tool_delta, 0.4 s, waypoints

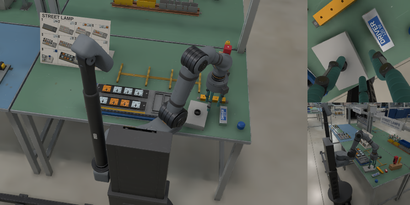R 345 1334 1141, 0 100 0, 100 0 3, 56. Base. Camera 1453, 3 76 65, 100 -3 0

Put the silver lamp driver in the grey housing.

R501557495501500438517 B500500500
